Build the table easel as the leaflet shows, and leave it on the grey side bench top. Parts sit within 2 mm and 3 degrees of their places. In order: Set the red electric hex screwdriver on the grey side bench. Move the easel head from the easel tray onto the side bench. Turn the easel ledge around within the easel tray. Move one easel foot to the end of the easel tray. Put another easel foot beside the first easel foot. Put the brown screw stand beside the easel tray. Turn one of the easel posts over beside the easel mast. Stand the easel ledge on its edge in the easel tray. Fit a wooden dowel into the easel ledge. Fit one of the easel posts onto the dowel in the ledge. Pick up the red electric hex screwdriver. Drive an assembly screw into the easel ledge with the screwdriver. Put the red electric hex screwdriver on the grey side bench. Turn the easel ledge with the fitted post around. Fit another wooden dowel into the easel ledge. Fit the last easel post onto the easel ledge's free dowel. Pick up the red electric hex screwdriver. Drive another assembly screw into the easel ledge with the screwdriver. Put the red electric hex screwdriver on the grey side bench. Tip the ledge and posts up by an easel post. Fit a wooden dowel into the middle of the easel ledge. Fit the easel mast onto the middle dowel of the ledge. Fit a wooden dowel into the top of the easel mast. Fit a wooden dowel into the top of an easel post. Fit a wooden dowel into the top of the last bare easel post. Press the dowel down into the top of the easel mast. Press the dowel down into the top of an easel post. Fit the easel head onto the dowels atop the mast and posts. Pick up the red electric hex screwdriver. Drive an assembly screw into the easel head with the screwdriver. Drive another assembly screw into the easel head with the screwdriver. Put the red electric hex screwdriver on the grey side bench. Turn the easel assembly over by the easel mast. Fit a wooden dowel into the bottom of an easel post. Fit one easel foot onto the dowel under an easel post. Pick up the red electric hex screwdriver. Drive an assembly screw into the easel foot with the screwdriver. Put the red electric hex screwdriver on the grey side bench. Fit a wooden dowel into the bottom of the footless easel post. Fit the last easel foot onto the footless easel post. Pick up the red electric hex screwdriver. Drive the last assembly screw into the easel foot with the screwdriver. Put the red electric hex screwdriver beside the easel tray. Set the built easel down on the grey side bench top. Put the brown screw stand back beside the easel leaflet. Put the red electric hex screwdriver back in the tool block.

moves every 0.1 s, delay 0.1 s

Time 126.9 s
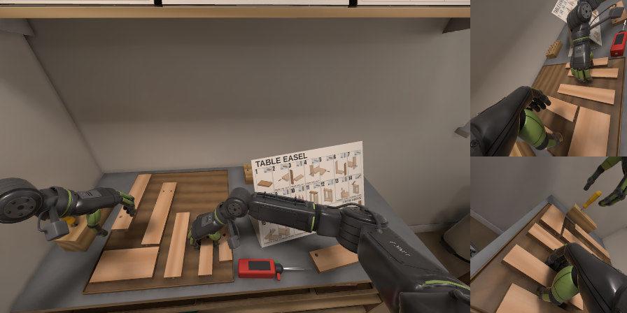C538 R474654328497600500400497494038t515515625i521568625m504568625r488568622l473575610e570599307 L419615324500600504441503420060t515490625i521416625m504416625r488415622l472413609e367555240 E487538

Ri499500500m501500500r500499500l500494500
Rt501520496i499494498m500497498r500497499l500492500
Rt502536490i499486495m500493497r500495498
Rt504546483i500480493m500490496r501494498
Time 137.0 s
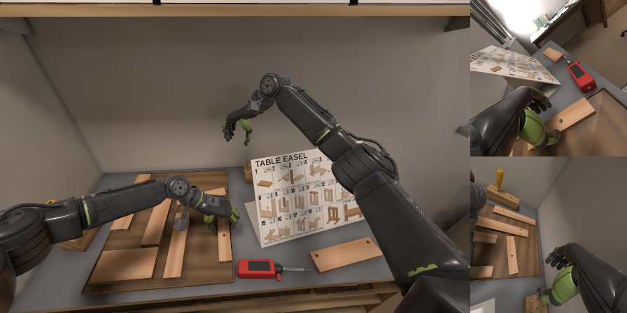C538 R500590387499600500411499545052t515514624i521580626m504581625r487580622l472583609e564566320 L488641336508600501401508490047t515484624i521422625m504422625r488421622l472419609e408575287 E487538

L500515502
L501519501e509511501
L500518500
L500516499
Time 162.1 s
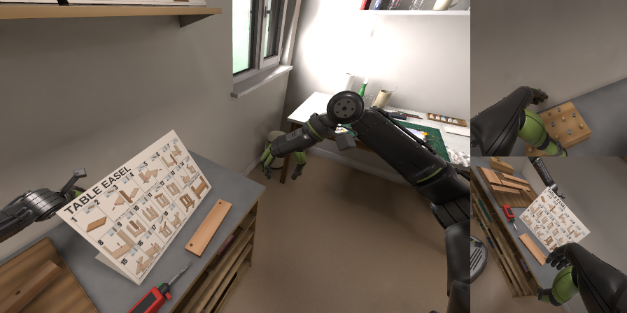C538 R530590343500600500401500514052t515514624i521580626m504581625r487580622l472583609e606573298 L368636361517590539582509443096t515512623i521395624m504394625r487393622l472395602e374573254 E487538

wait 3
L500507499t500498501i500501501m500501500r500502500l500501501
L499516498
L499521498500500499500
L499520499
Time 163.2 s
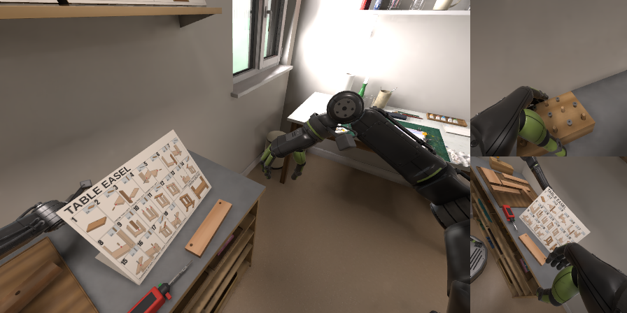C538 R530590343500600500401500514052t515514624i521580626m504581625r487580622l472583609e606573298 L368648361518590539581508443096t515510624i521396625m504395625r487395622l472396603e377580256 E487538

L500502498
L501501498
hold
Ll499502501
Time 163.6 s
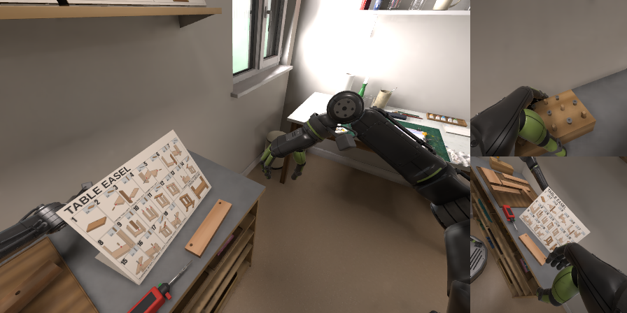C538 R530590343500600500401500514052t515514624i521580626m504581625r487580622l472583609e606573298 L368649361518590539581509443096t515511624i521395625m504395625r487395622l473395602e377580256 E487538

Lt500494501i500505501m500505500r500505500l499501500
Ll499500500
Lt500494500i501500500m500505500r500505500
Lt499501500m500505500r500505500
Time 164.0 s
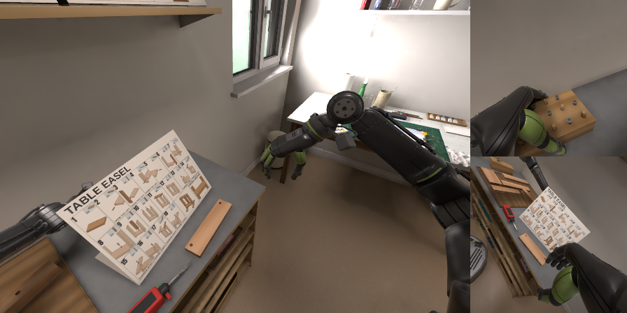C538 R530590343500600500401500514052t515514624i521580626m504581625r487580622l472583609e606573298 L368649361518590539581509443092t516505624i521398625m504399625r487399622l472395601e377580256 E487538

Li500499500m500505500r500505500
Lt500491501i499507501m500502500r500501500
Lt501470501i499516503m500505500r500502500
L501499499500499500500t502455497i499523503m500510500r500505501l500502502
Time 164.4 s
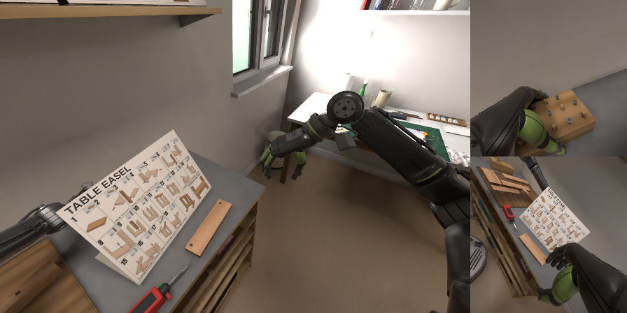C538 R530590343500600500401500514052t515514624i521580626m504581625r487580622l472583609e606573298 L368649361518590539581509443088t515504625i521399625m504401625r487402621l472395601e377580256 E487538

Lt502454495i500524503m500513500r500508501l500504502e501496504
Lt502456495m500514500l500505503
hold
Lt500456496
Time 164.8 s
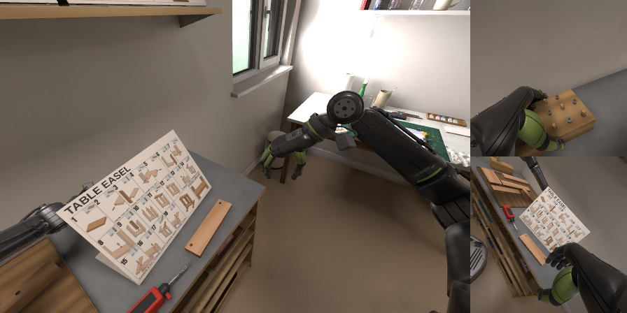C538 R530590343500600500401500514052t515514624i521580626m504581625r487580622l472583609e606573298 L368650361517591539582509443085t517501625i521400626m504402625r487403622l473395602e377579257 E487538

Ll498504502
L500497499
L500489499
L500479499
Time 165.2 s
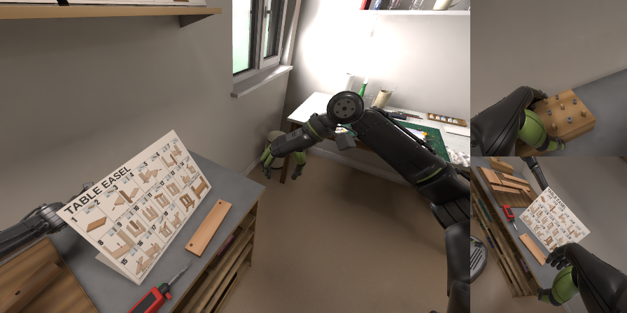C538 R530590343500600500401500514052t515514624i521580626m504581625r487580622l472583609e606573297 L368649361517591539582509443085t517501625i521400626m504402625r487403622l473395602e377579256 E487538

L500469498501501499500t499455496r501506500l499504502
L501464493501504499500
L503468485501510500500t497455495m501512500
L505475478500515500500
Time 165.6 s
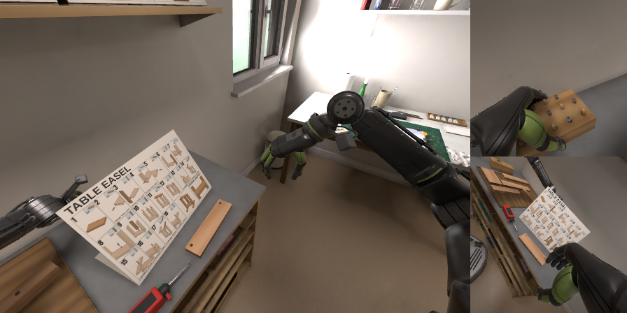C538 R530590343500600500401500514052t515514624i521580626m504581625r487580622l472583609e606573297 L368637358520590539579509440085t518502625i520401626m503403625r487404622l472398604e372572250 E487538

L505480475500517500500
L505481474501518500500
L506483473501518500500t496454495r501507501
L506482473500519499500
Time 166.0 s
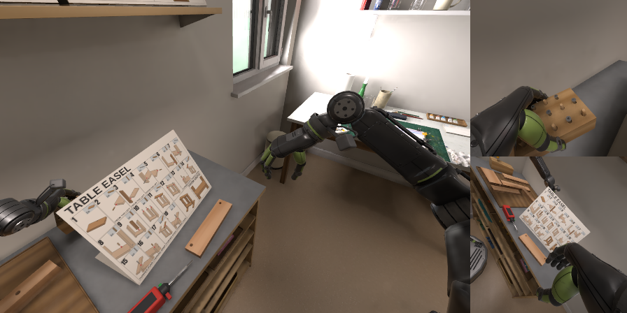C538 R530590343500600500401500514052t515514624i521580626m504581625r487580622l472583609e606573297 L370630348528590533561509422085t517502625i520401626m504403626r487404622l472398604e367566238 E487538

L507484473500519499500
L507486472500518500500
L508489471500518500500t495454495r501506500
L509490470501519500500
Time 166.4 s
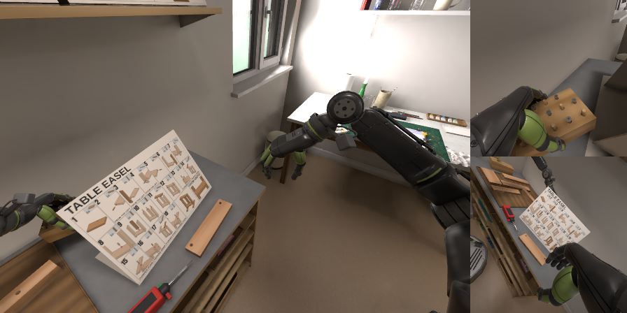C538 R530590343500600500401500514052t515514624i521580626m504581625r487580622l472583609e606573298 L373625335536590523538509408085t517502625i520401626m504403626r488404622l472398604e365563227 E487538

L510494469501518500500
L511497468500518499500
L512500466500518499500
L513503465500518500500
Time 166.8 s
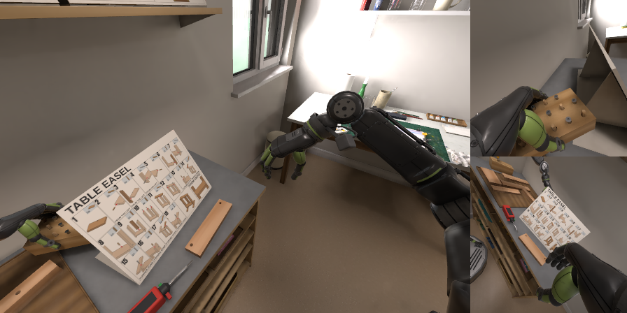C538 R530590343500600500401500514052t515514624i521580626m504581625r487580622l472583609e606573298 L378624322541590513511509401085t516502625i520401626m504403626r488403622l473398603e365562218 E487538

L514507463500518500500i502522503r500507501l499501501
L515509461500519499500
L515510461500519499500
L515510461500518500500r501507501l499500500
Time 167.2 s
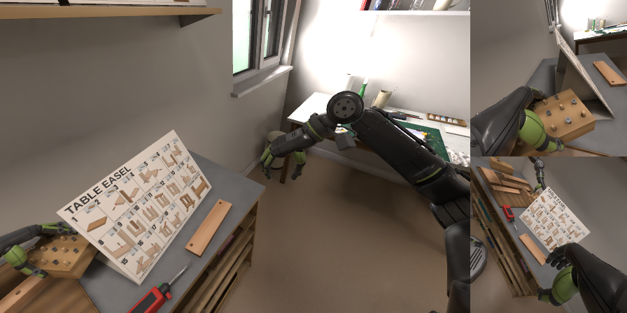C538 R530590343500600500401500514052t515514624i521580626m504581625r487580622l472583609e606573298 L383628305543590502484510402085t514501625i521400626m504402626r487403622l473397603e365561211 E487538

L516511461500518500500
L515510461499518500500
L515509464499517500500
L513508468500515500500t500455495r500507501l498501500
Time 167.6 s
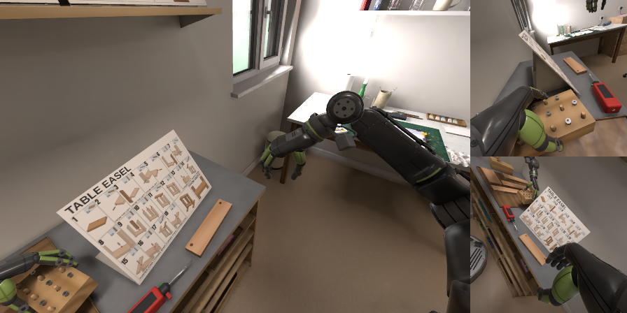C538 R530590343500600500401500514052t515514624i521580626m504581625r487580622l472583609e606573298 L389634288542590490458510410085t513501624i522400626m504402626r488402622l473395602e366559207 E487538

L510506475500512499500
L507503482500509500500t501455495l497501501
L505501489500505500500
L503500493499503500500t502454495i500522502
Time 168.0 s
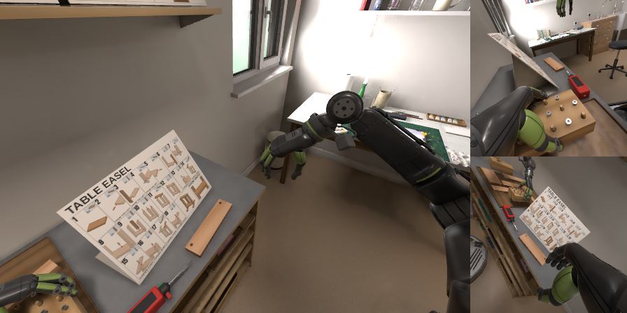C538 R530590343500600500401501514052t515514624i521580626m504581625r487580622l472583609e606573298 L393637278540590484444510418085t513501624i522400626m504402626r487402622l473395602e366558205 E487538

L502499496l498500500
hold
Lt503455496
hold
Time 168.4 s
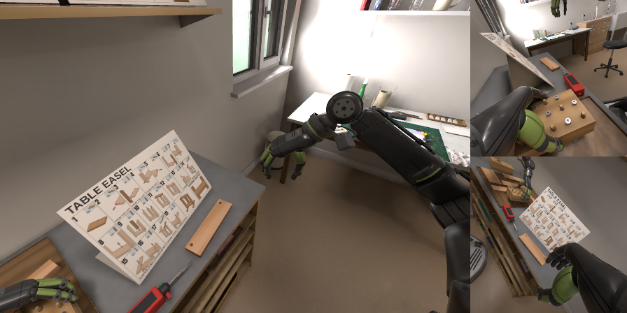C538 R530590343500600500401500514052t515514624i521580626m504581625r487580622l472583609e606573298 L394637277540590483442510419085t513501624i522401626m504402626r488402622l472395602e366558205 E487538

hold
hold
L501497500
hold
